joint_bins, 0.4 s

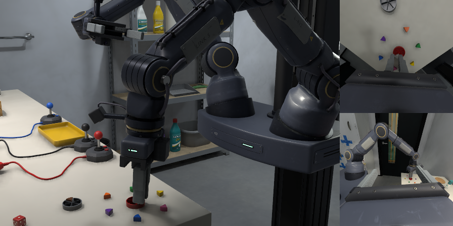R joints 28 25 15 92 55 92 52, 452 -154 1106, -5 100 -7, 98 6 17, 110. L joints -18 56 -35 69 14 57 121, 606 209 827, 5 -6 -100, -74 -67 0, 11. Torso joints 450. Camera 920 778 1145, -54 -81 -25, -83 56 -1

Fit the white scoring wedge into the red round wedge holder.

128 128 128 128 128 128 128 255 129 129 128 129 128 126 127 22 128
